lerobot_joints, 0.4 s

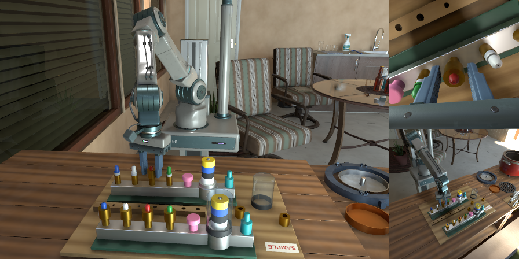R joints 33 38 35 98 -27 52 -149, 584 -70 896, 1 0 -100, -30 -95 0, 36. Torso joints 477. Base. Camera 1330 114 1308, -94 -7 -34, -8 100 0
{"j1.pos": 32.8, "j2.pos": 38.2, "j3.pos": 35.4, "j4.pos": 98.2, "j5.pos": -27.1, "j6.pos": 52.1, "j7.pos": -149.0, "grip.pos": 33, "t1.pos": 476.6, "forward.pos": 0.0, "left.pos": 0.0, "turn_left.pos": 0.0}

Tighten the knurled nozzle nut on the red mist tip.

{"j1.pos": 39.2, "j2.pos": 41.6, "j3.pos": 45.3, "j4.pos": 98.2, "j5.pos": -35.3, "j6.pos": 55.0, "j7.pos": -170.7, "grip.pos": 33, "t1.pos": 475.9, "forward.pos": 0.1, "left.pos": 0.0, "turn_left.pos": 0.0}
